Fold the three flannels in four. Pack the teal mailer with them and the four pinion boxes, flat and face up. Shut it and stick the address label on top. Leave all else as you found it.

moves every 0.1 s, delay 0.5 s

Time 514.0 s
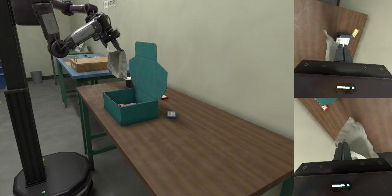C520 R456538586544586525410544508003e383528517 L426537641542588523573453550003e344466676

hold
L499499498
hold
hold
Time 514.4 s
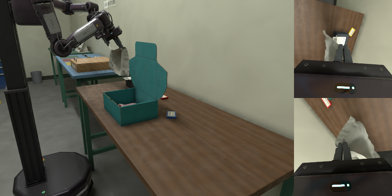C520 R459534587546585526411545508003e386528518 L429535643543587524572451549003e345465676

hold
R500499498 L499498498
hold
hold
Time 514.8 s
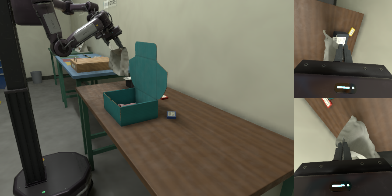C520 R459534587546585526412546508003e387528517 L428535642544587524571450549003e345465676

hold
R499503499 L499503499
R499508498 L499508500
R499511498500500501500 L498511500
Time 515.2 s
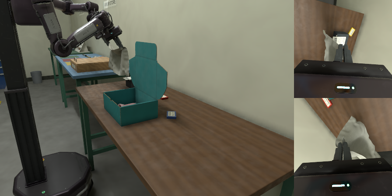C520 R459534587546585526412546508003e387528517 L428534642544587524571451549003e345465676

R499513498 L498513499
R498515498 L498515499
R499517498 L498516500500500501500
R499518498500499501500 L497518500
R499518498 L497519500499500500500
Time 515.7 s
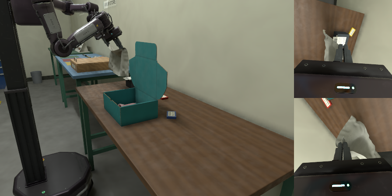C520 R459536587547585525412546508003e388528515 L428536642544587524572451549003e345466676

R498519499500500501500 L498519500499500500500e499505499
R498520499 L497520500
R498520498 L497519500500500500500
R499519497500500500500 L497519500
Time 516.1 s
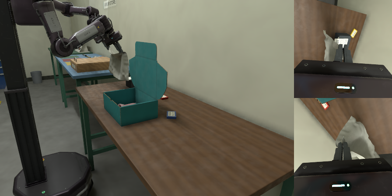C520 R459543587546585525411545508003e393527507 L428543643543587524572451549003e344469675

R499518498 L497518499500500501500
R498517498500500501500 L498517499
R497515498 L498515499
R497513499 L497513499
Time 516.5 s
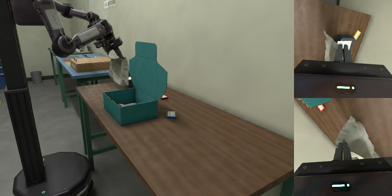C520 R459552587544586525410544508003e399524498 L427552643542588523572452550003e343472675

R497511498 L496511499
R495510497 L495510497
R494509496 L494509496
R493509495 L493509495
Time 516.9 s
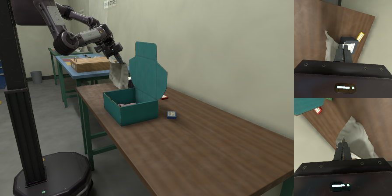C520 R458561586544587524410543508003e405521491 L426561643541588523573453550003e342475674

R492508495e505494495 L492508495
R491508495 L491507495
R491507494 L491507495
R490507494 L490507494
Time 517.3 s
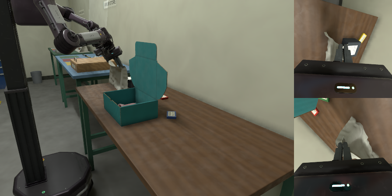C520 R457566585543587525410543508003e407518488 L425566643541588523573453550003e342478674

R490506495 L490506494
R490506495 L490506494
R490506493 L490505495e500500500
R489505493 L489505495
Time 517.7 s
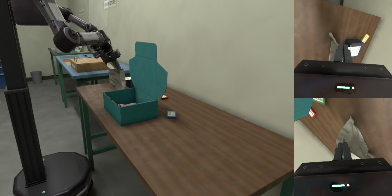C520 R454570584544587524410543508003e409516484 L422570641541588523573453550003e340479674

R489505494 L490505494
R489505493 L488505493
R488505493 L488505493
R488505493 L488506492
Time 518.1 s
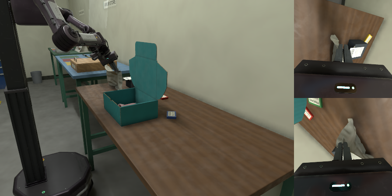C520 R450573581543587525410543508003e409514481 L418574639541588523573453550003e339480674

R487506493 L487506492
R487507492 L487506493
R486508492499500500500 L487507492
R486509492 L485509491499500500500
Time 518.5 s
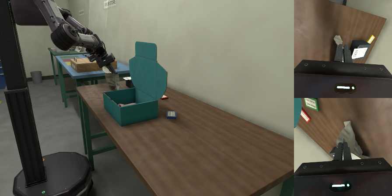C520 R446576579543587525410543508003e409513478 L413576636541588523573453550003e337481674

R485510491499500501500 L484510491499500501500
R483510491499500502500 L483511491
R482512490499500503500 L483512490499500502500e502503498
R482513489498499503500 L483512490
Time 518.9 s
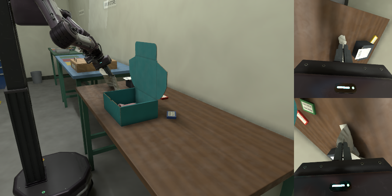C520 R440579576543587525410543508003e410511475 L408579633541588523573453550003e336482674

R483513489498500503500 L483512490499500502500
R483513490498500503500 L481513489498500503500
R481513490498500503500 L482513490498500503500
R481512490498500503500 L482513490499500502500
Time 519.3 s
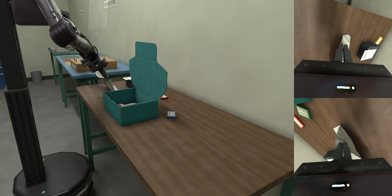C520 R434583572542588523409541507003e410509473 L401584630540589522573454550003e334484674

R483512490498500503500 L483512490499500502500
R484511490499500503500 L483511490498500502500
R483511490499500503500 L484510490498500502500
R483511490498500503500 L484510490499500503500e502505497
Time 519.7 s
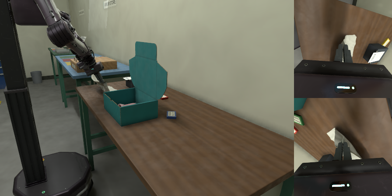C520 R426590568537590521407537506003e408509471 L394590625536591520575458551003e334486673

R483510491498500503500 L483511490498500503500e503505496
R483510491498500503500 L483511491498500503500
R483511490498500504500 L483511491498500503500
R483511490498500504500 L483510490498500503500
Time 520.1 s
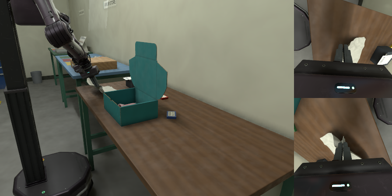C520 R419595564533593518406533505003e407510470 L386595621533593518576462552003e333489671

R483510490498500503500 L483510490498500504500
R484509491498500503500 L484509491498500504500
R485509491498499503500 L485509491498500503500
R486509491499499503500e498501500 L486509492498500503500
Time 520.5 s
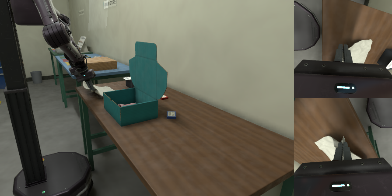C520 R411600560529595516404528504003e405510469 L379600617529594516578467553003e333491670

R486508493499500503500e499501500 L487508493499500503500
R489506494499500503500 L489506494499500502500
R490506494499500502500 L490505494499500502500
R492505495499500501500 L492504495499500502500
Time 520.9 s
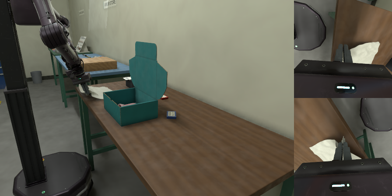C520 R404605556524596513403523504003e402511469 L372605613524596513580473554003e332494669

R495502497499500501500 L495502497499500501500
R498500499
hold
L500500500
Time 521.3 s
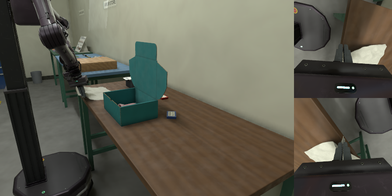C520 R399608553519598511402519503003e401512468 L367608610520597511581477555003e332496667

hold
hold
R499499500500500500510
R499499499500500500508
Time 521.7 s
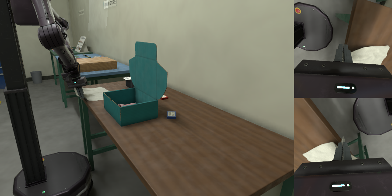C520 R397610552518598510402518502003e400512468 L365610609518598510581479555003e331497667

hold
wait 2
R499500500500500500497
hold
R499500500500500500505
